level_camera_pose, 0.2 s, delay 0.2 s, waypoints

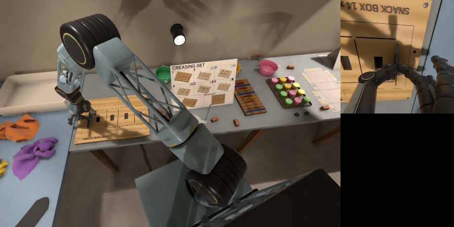R -518 873 552, -8 100 3, -99 -8 -14, 0, tips 0 -12 176, 30 96 176, 0 8 176, -30 96 176. Base. Head -25 56. Camera 923, 0 83 55, 100 0 0
R371718388492600503401492486000t500500500i500500500m500500500r500500500 B500500500 E500500

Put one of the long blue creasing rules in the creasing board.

R371720388492600501401492486000t500508495i500501500m500485493r500501500 B500500499
